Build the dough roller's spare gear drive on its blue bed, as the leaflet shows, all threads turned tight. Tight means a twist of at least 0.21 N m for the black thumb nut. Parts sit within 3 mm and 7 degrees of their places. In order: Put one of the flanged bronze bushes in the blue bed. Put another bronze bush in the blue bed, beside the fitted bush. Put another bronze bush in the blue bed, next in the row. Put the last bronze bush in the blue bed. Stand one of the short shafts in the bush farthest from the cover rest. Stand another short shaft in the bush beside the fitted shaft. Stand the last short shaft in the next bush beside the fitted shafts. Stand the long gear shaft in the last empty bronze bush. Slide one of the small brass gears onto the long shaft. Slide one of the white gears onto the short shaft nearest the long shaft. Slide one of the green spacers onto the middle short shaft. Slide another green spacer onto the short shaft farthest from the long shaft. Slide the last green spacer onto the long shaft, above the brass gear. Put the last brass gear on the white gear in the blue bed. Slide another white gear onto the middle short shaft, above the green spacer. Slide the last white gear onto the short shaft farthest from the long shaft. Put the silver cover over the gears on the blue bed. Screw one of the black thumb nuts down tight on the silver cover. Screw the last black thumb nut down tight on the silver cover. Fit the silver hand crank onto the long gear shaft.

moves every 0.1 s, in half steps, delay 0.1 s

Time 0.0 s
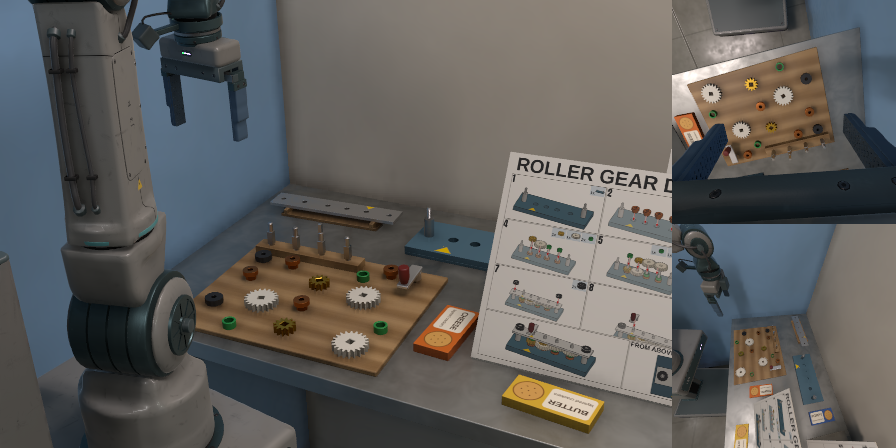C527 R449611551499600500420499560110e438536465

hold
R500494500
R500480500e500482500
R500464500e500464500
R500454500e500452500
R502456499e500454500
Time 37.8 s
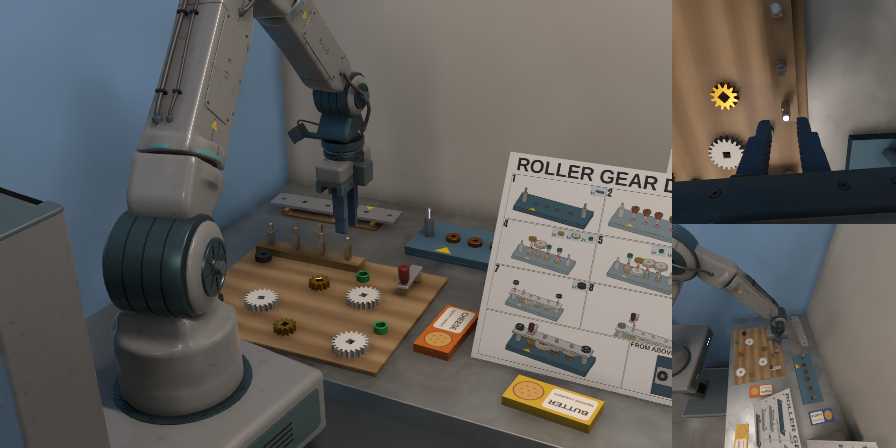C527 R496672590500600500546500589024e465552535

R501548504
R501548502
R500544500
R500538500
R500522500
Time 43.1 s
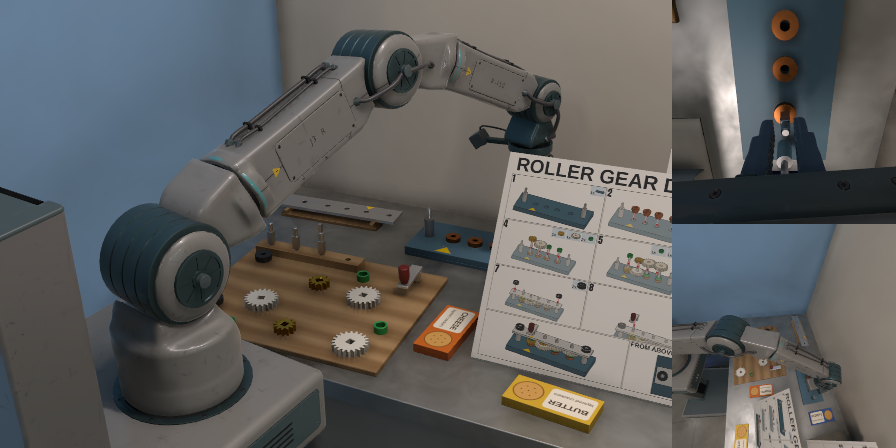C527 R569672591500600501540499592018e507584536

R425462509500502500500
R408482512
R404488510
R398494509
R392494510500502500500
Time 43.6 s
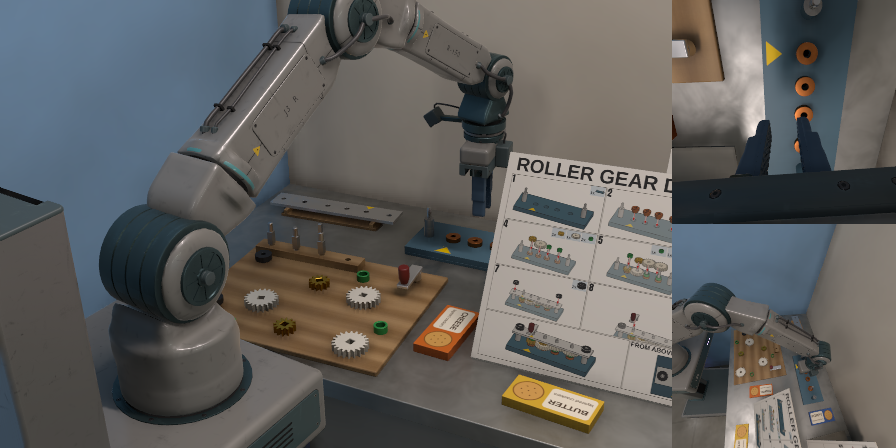C527 R547667593500600501541499591024e493568537

R389496513
R389496513498502501500
R390498512498502501500
R389496513
R388496511500502500500
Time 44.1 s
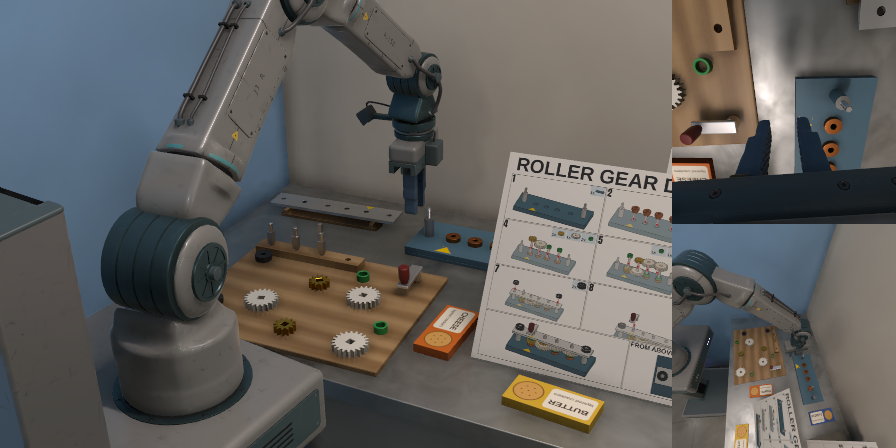C527 R519666597500600501543499590024e477558537

R388496511
R388496511500502500500
R389496513500502500500
R393498512
R399500510498502501500
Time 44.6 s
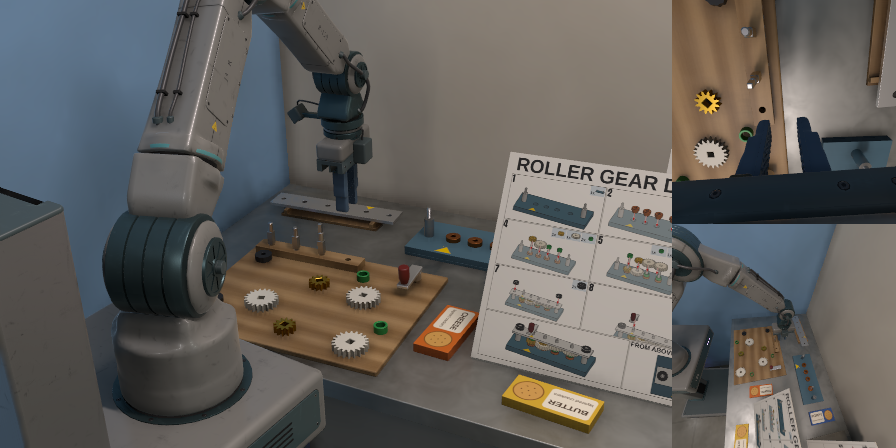C527 R491665599500600501544499590024e462552537

R407508510
R415516509500502500500
R443526506
R471530504
R493522500
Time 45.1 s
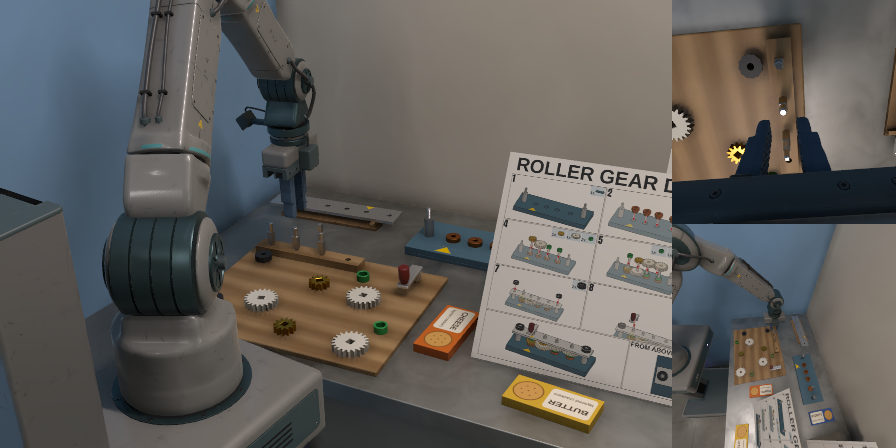C527 R473670601500600500545499589024e453553539

hold
R502500499
R500500500
hold
R498510501
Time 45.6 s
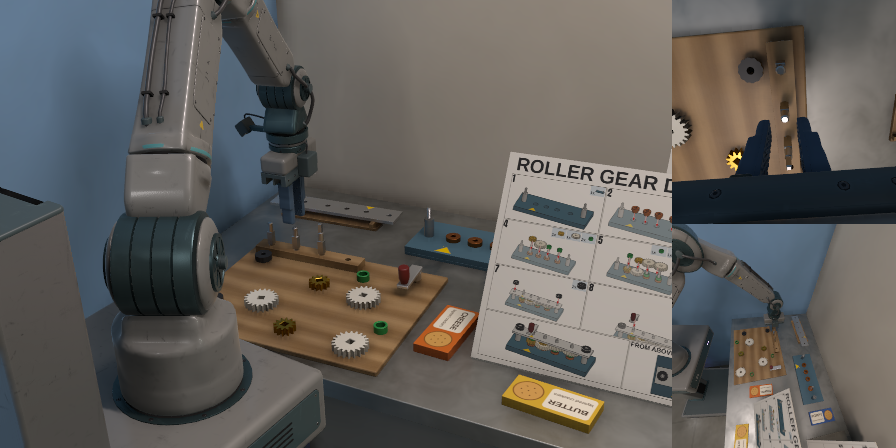C527 R473671601500600501545500589024e453553539

R501524502
R503540500
R503548500
R500546500
R500540500
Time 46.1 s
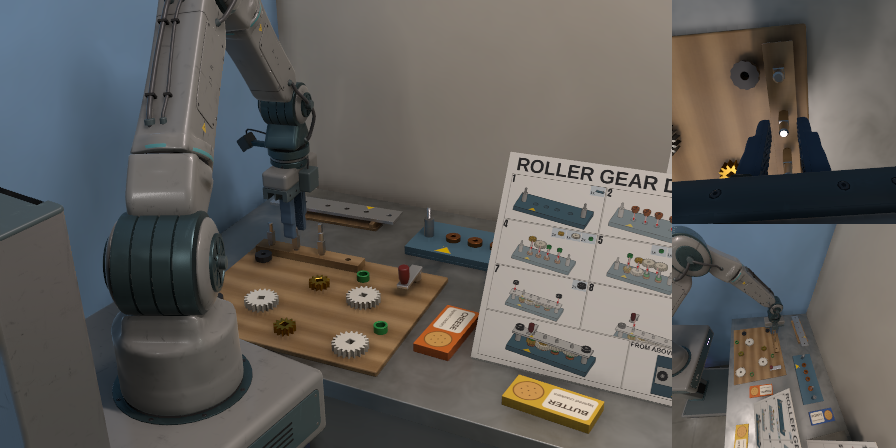C527 R473680602500600500545500589024e454558544

R500528500
R502516499
hold
hold
R500498500500500500476
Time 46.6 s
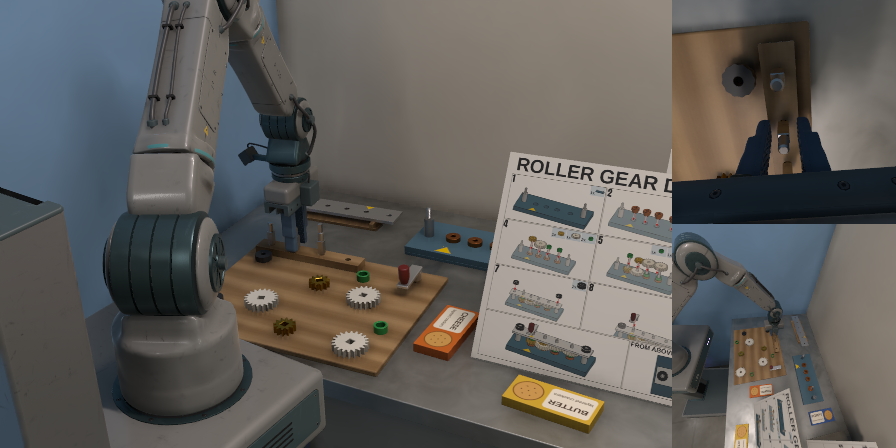C527 R474684602500600501545500589024e455560546

hold
hold
R500500500
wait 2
R500478500
R500452500e503472476
R500420500
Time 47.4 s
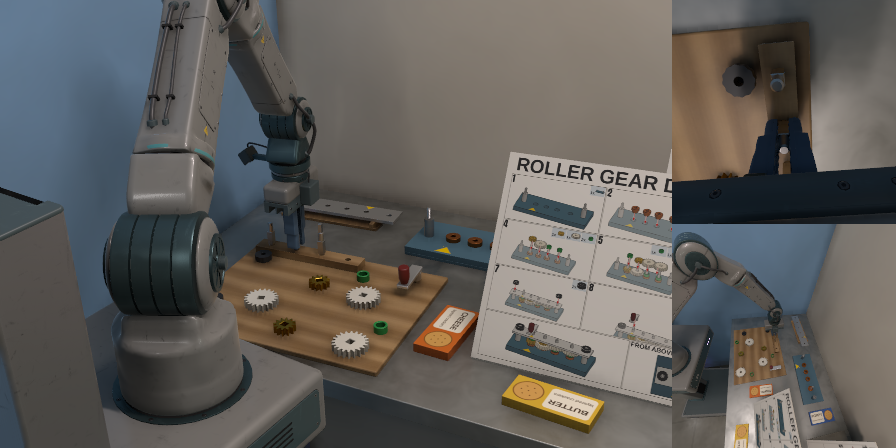C527 R473682602500600500545500589009e455558543

R506406498
R533418498
R564446496
R590478495
R599496494
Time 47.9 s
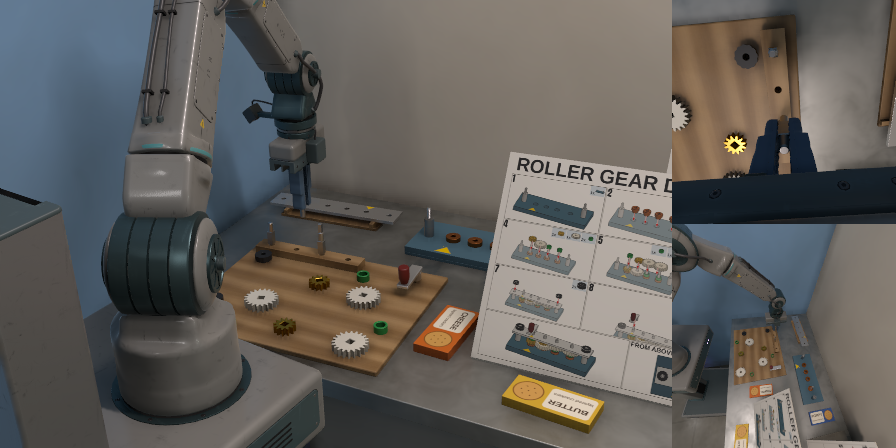C527 R482664601500600501545499589009e459551536

R605510492
R610514493500498500500
R613516493
R616514494
R615514492
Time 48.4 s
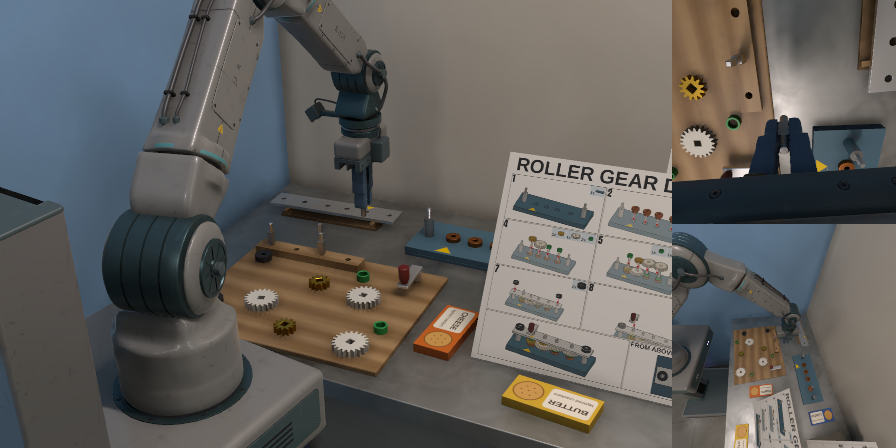C527 R509666600500600500544500590009e474558538

R617514493502498499500
R616516494
R615516492
R610516493500500500500
R606516493
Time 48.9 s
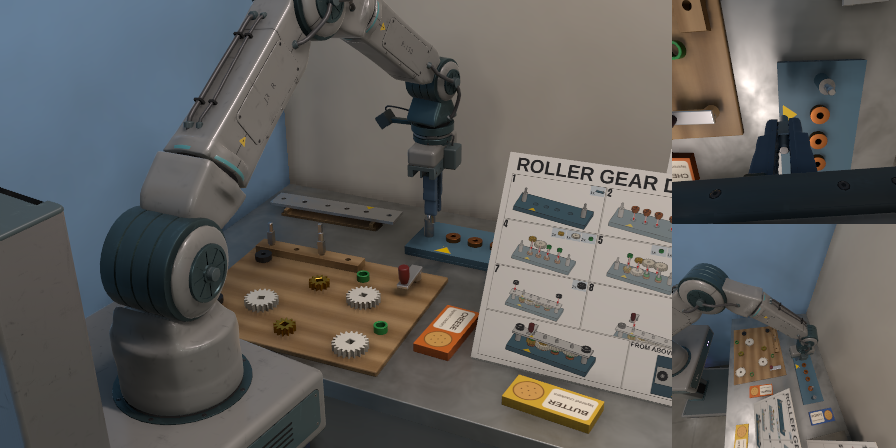C527 R538670598500600501543499590009e490569540

R599520494
R590526495
R562532498502498499500
R533534498
R512522499
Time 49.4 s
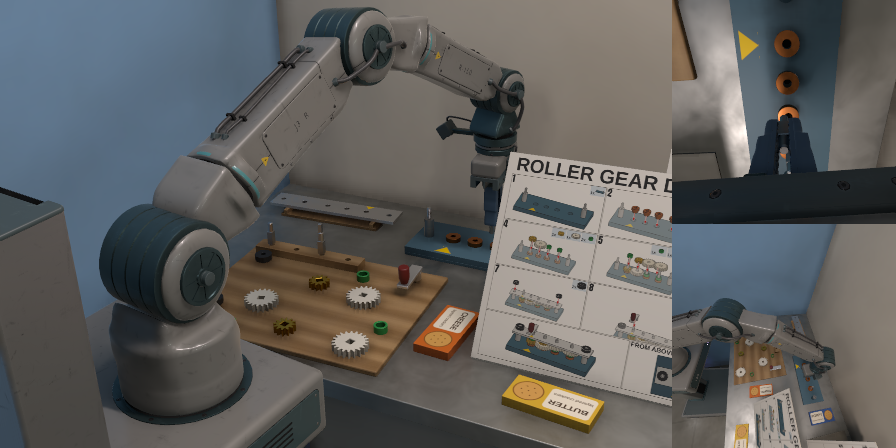C527 R560676597500600501543499590009e502583540

hold
hold
hold
R498504501
R498510501498500501500
R498514501
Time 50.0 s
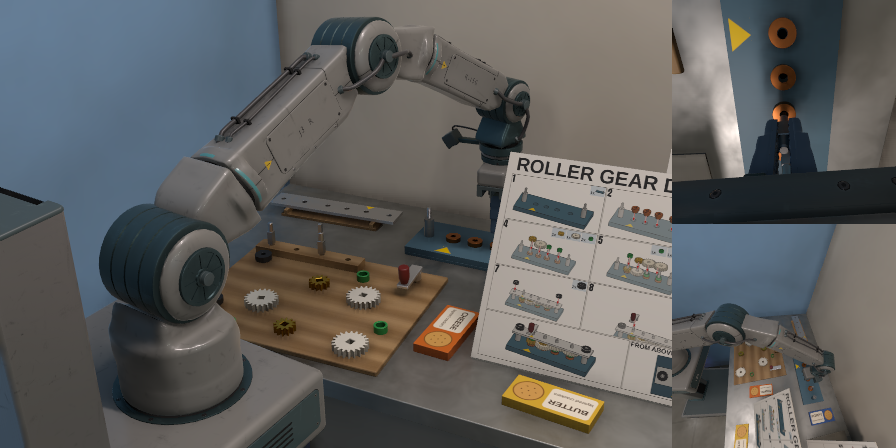C527 R560679597500600501543499590009e503585541

R500516500
R500520500
R500524500
R500518500
hold
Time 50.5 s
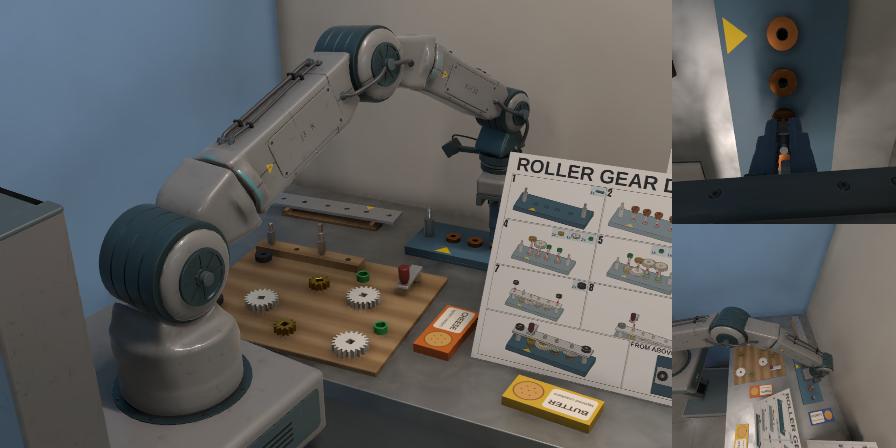C527 R560684597500600501543500590009e503588541

hold
R500502500500500500510
R500502500500500500509
hold
hold
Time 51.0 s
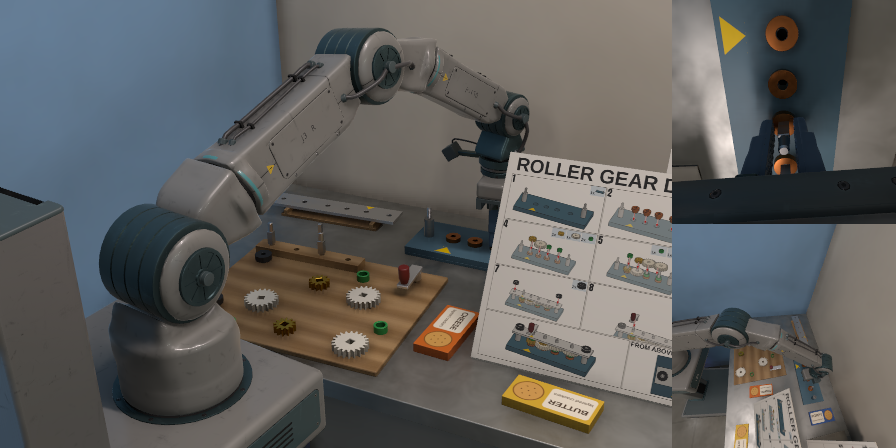C527 R560684597500600501543499590018e503588541

R500496500
R500478500
R497456500
R491432501
R480422502500500500506
R453436506
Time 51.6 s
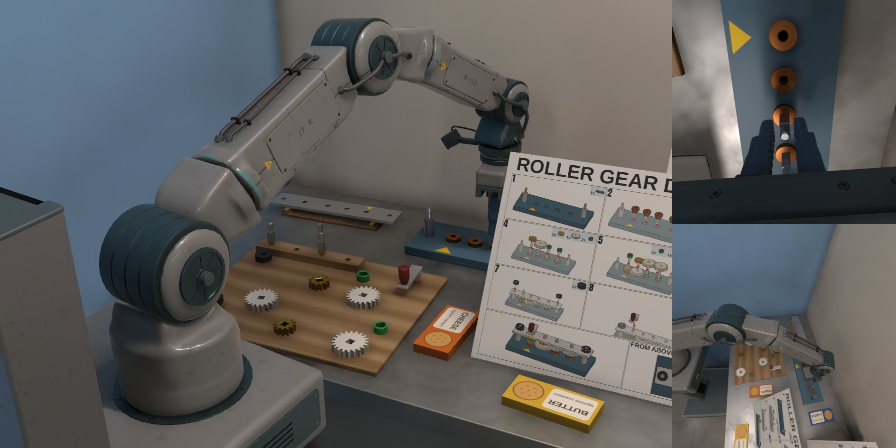C527 R559675597500600501543499590018e501580540

R426460506
R408482509
R405490511498502501500
R399496510
R395498511
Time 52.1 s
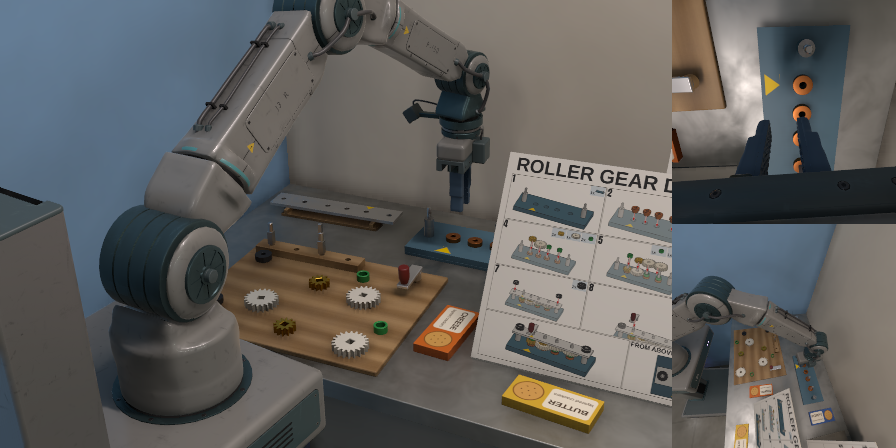C527 R539667599500600501543500590024e487567540

R390498512500500500500
R390498512
R389498510500502500500
R388498511
R389498513
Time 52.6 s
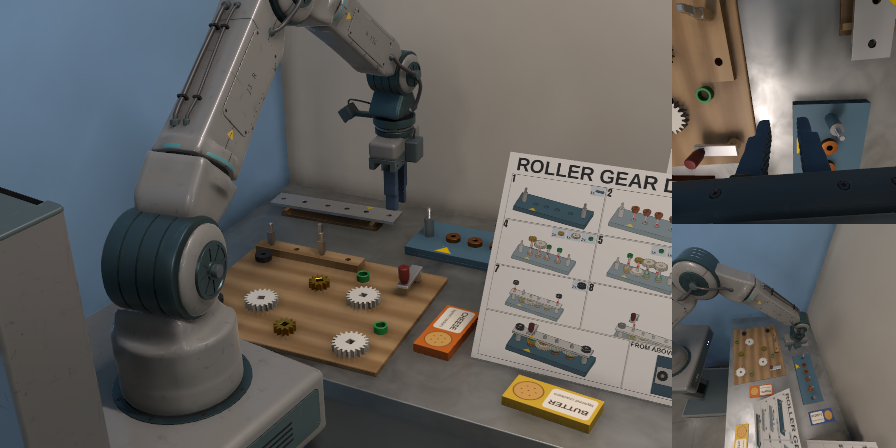C527 R512667602500600501544500590024e471558540

R390498512
R390498512e449482497
R389498510e449486497
R395500511500502500500e449488497
R399502510
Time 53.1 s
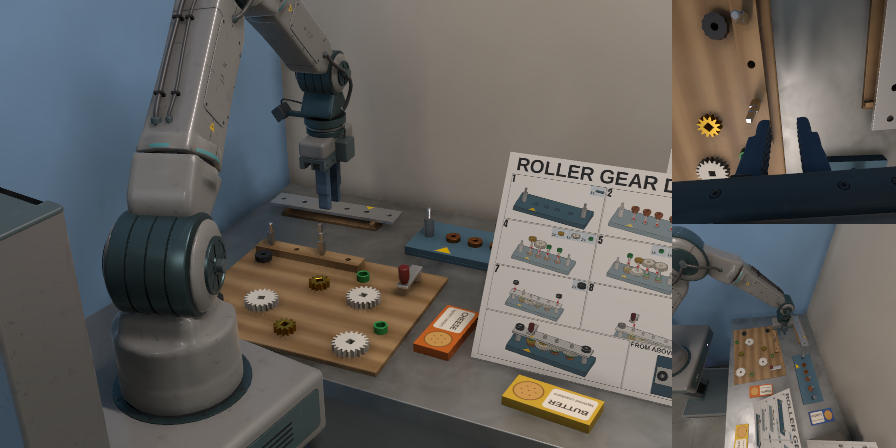C527 R484666605500600500544500590024e457554539

R407506510
R415512509
R437520505
R463524504
R487518502
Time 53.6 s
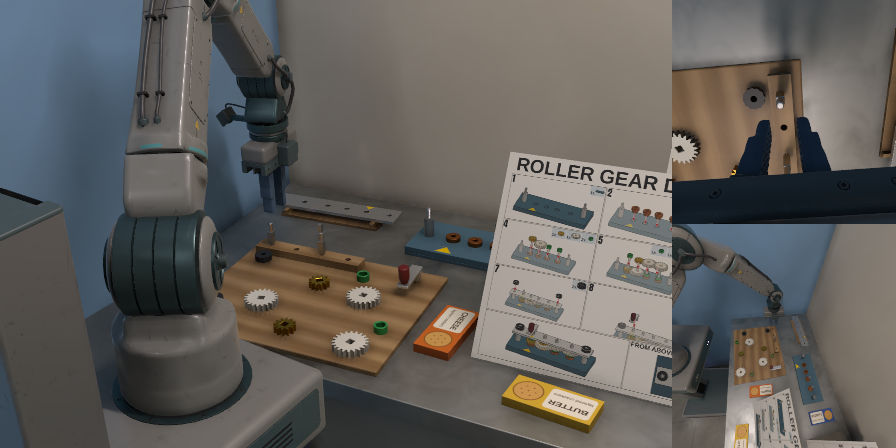C527 R463669607500600500545500589024e448555541

hold
hold
hold
R500516500
R500534500
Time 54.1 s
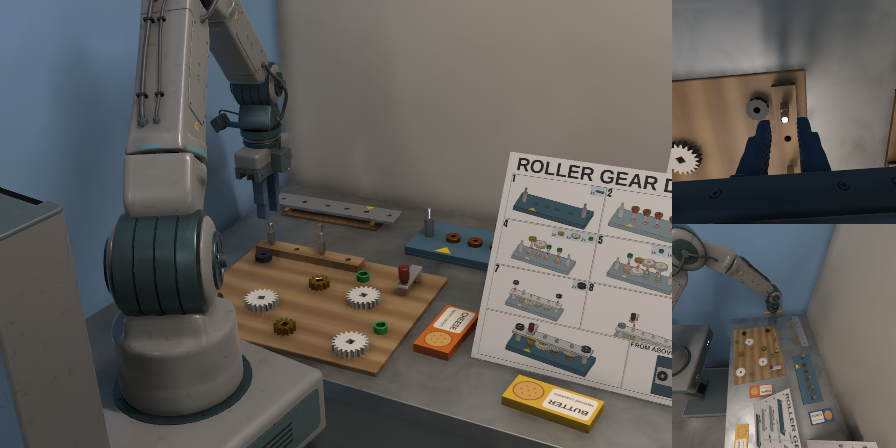C527 R462672607500600500545500589024e448556542

R500548500
R501548502
R502542499
R502536499
R499522498
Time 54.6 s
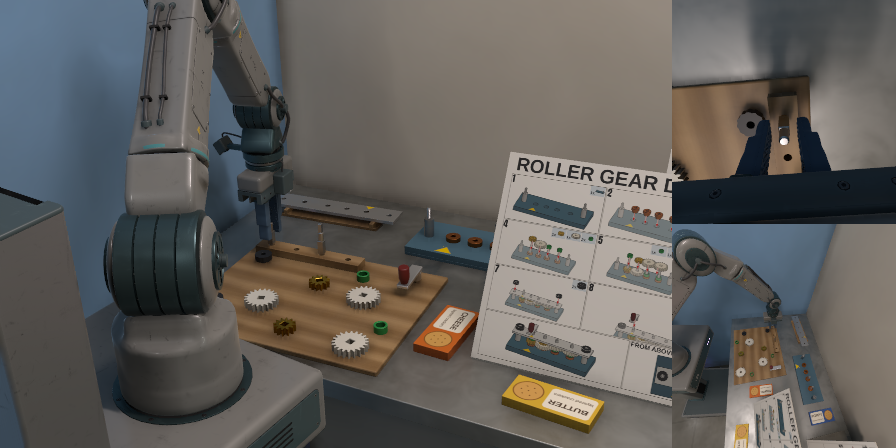C527 R462683607500600500545500589024e449562547

hold
hold
R502498499500500500476
hold
hold
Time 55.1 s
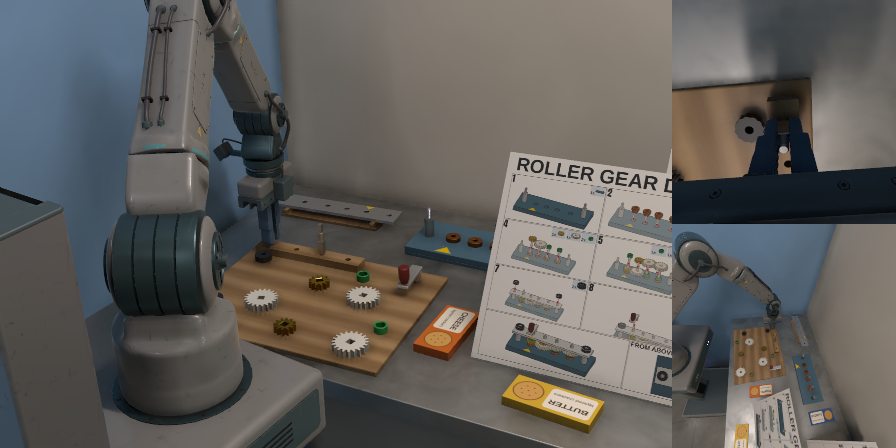C527 R462684607500600500545500589009e449562547

R500500500
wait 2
R500480500
R504458499
R523442498
R547444496500498500500
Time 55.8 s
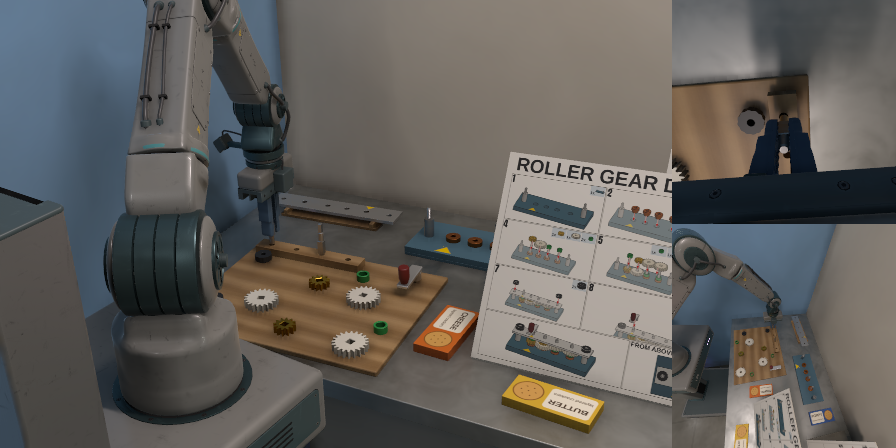C527 R464677607500600500545500589009e449558544

R571460496
R589478493500496500500
R597492492
R601498494500496500500
R604500495500496500500
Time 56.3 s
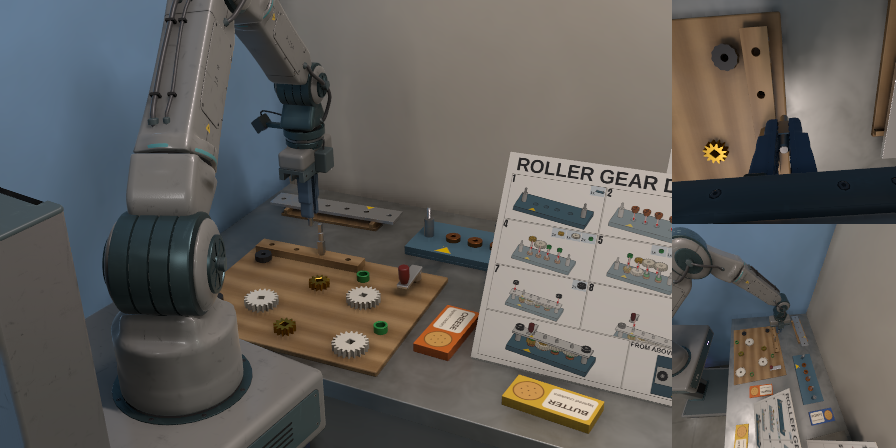C527 R485671606500600500543500590009e460557542

R607500492500496500500
R610498493500496500500
R610500493500496500500
R610500493500496500500
R610500493502496499500
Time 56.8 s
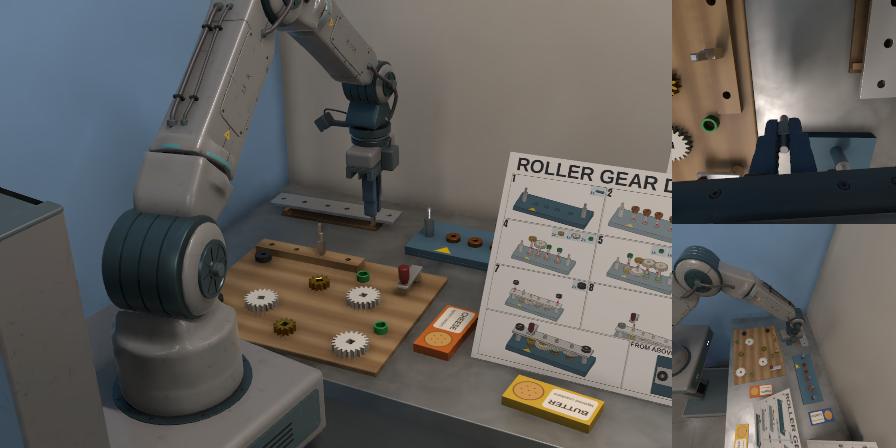C527 R513671604499600500539500592009e475563542

R610500493502496499500
R609500491500496500500
R603500493500496500500
R599504494500496500500
R590512495502496499500
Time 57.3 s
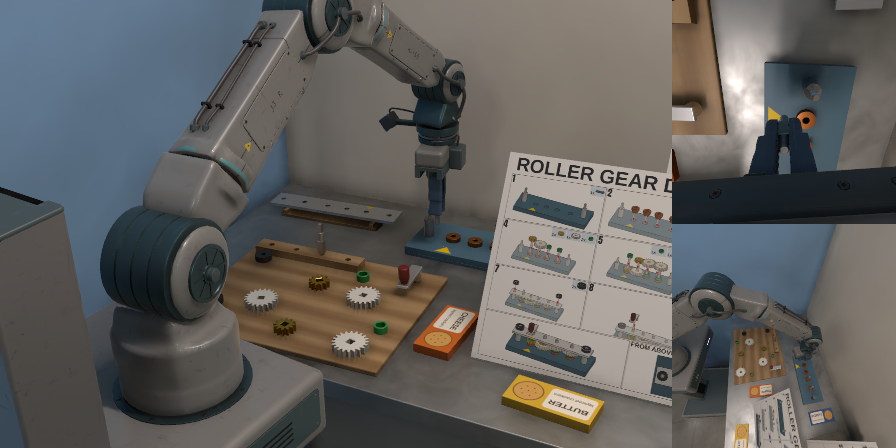C527 R540671602499600501536500593009e490572542

R581520494502496499500
R554530496
R526532499
R506522501
hold
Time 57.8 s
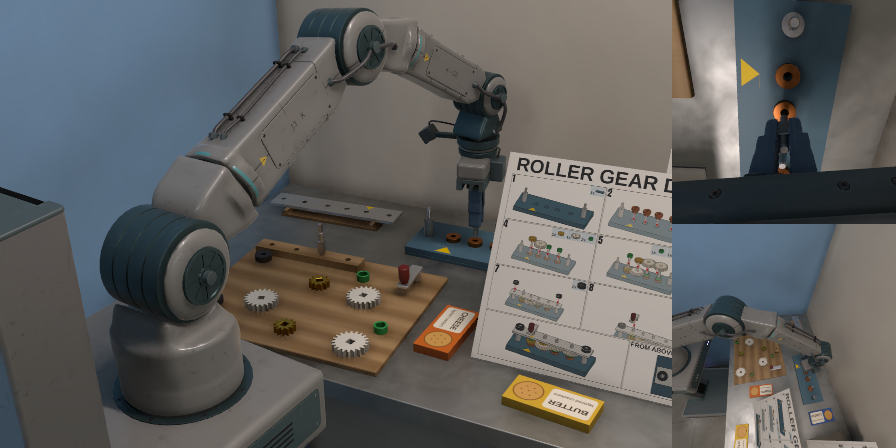C527 R552678602500600501534499594009e498582542

R499500498
hold
hold
R500502500
R500506500
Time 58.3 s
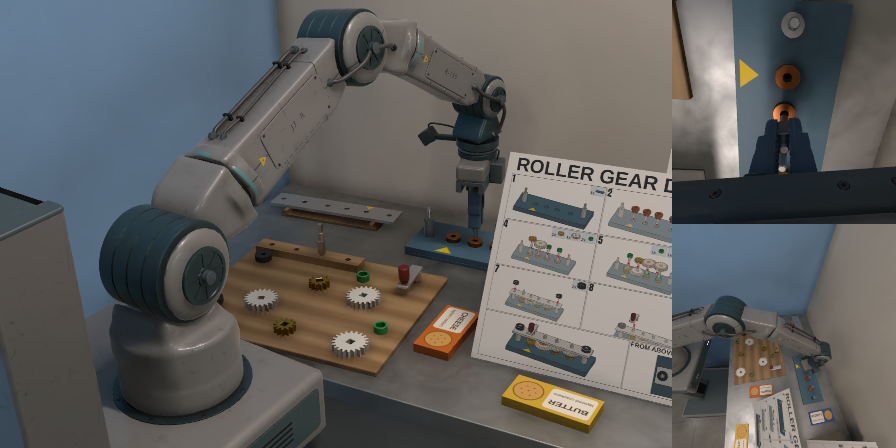C527 R551678602500600501534499594009e498582542

R498508501498500501500
R500508503
R498510501
R500514500
R500520500
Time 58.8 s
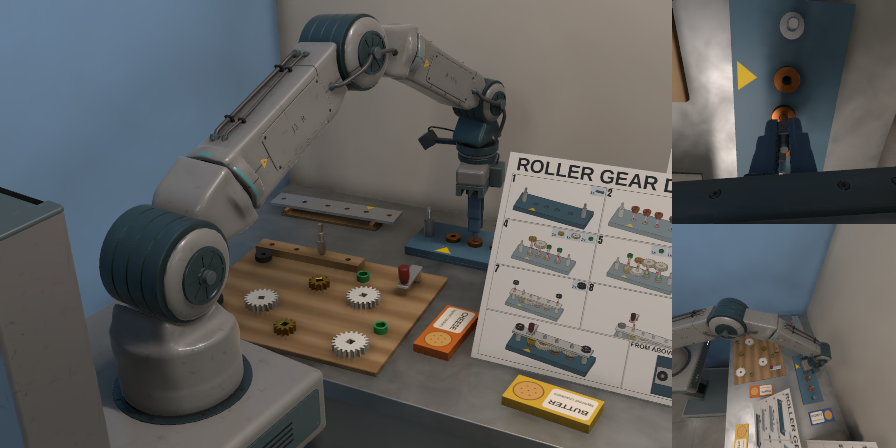C527 R551681602499600500534500594009e498584543

R500526500
R500520500
hold
hold
R500504500500500500510
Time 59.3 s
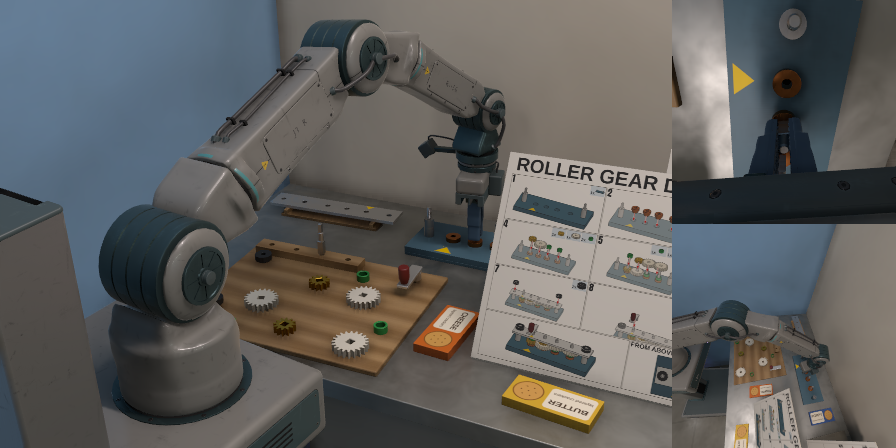C527 R551684602499600501534500594009e499585544

R500504500500500500509
hold
hold
R500486500
R500464500
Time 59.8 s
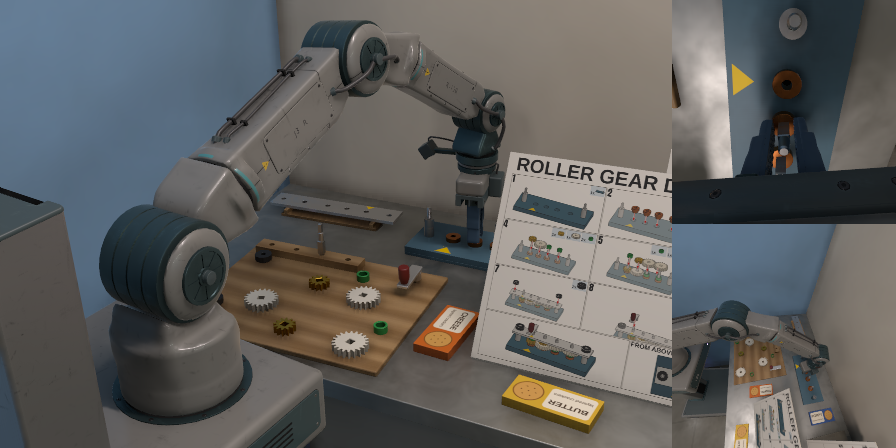C527 R551684602499600501534500594018e499585544

R493442500
R484426499
R463428497500502500506
R435446495500504500500e460434485
R412468494e451434486
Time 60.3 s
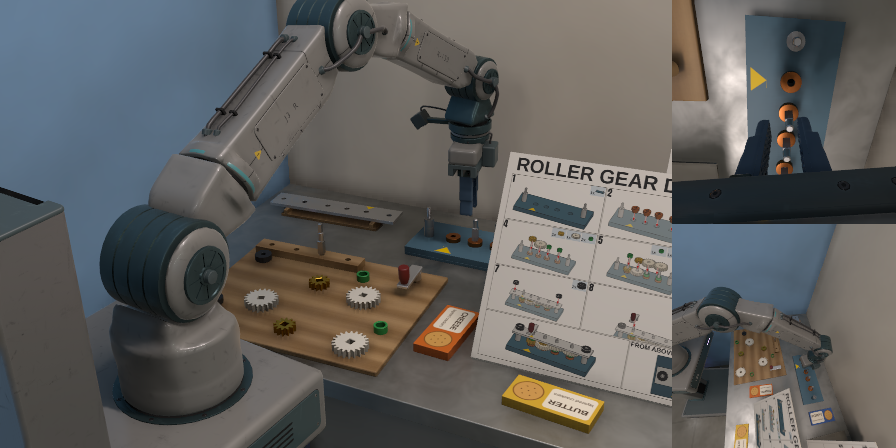C527 R544668601500600501536499593024e493573540

R405482491497504500500
R403488491497506500500
R395492491500506500500
R388490491500506500500
R387490490500506500500
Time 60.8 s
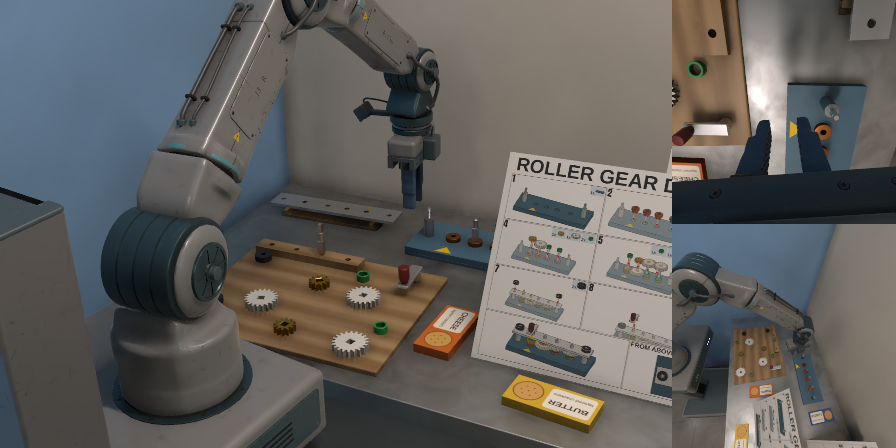C527 R518665599500600500540500592024e477559538

R390492490500506500500
R395494491
R400496490498504501500
R407500490498506501500
R424510493
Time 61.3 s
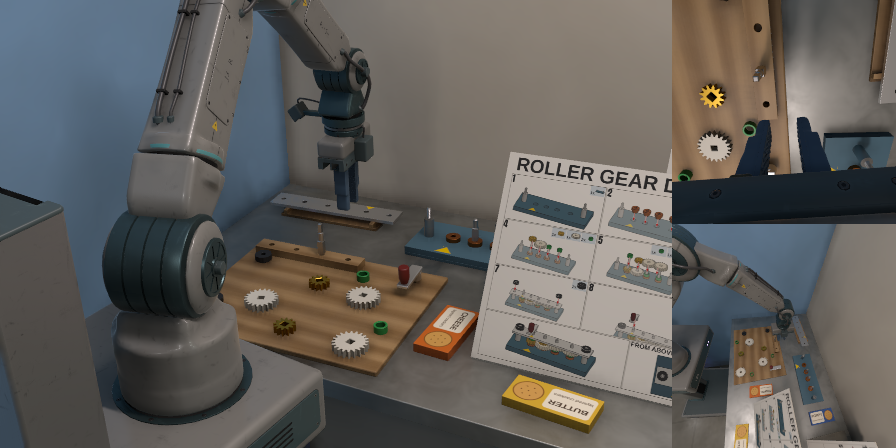C527 R492664597500600500544500590024e463550535

R448518495500502500500
R472520498
hold
hold
R500500500
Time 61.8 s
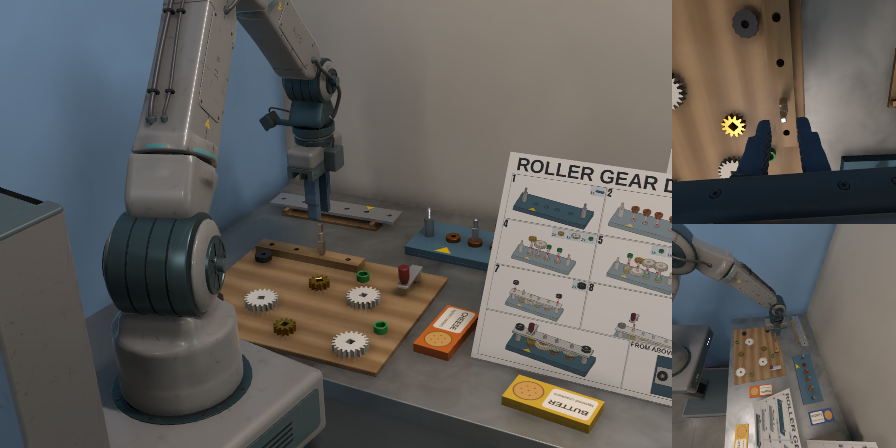C527 R485667596500600500545500589024e459550535

hold
R499502498
R499516498
R499532498500502500500
R500544500
R500546500
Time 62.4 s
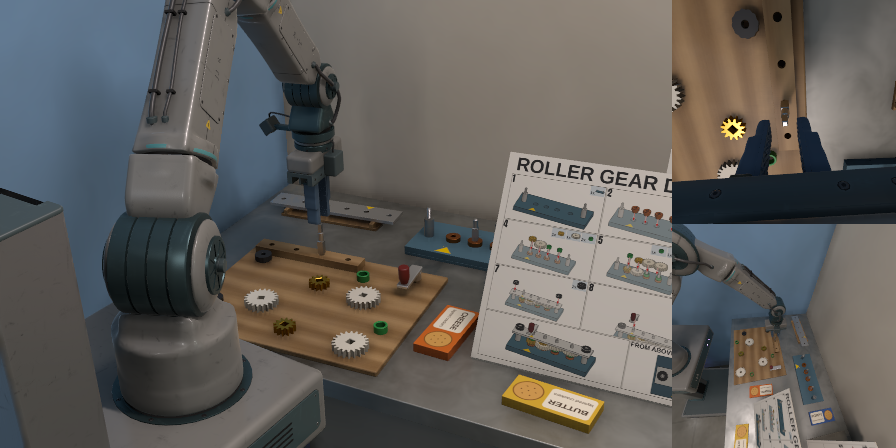C527 R484671596500600500546500589024e460553538

R502546499
R500546500
R500542500
R500534500
R500520500
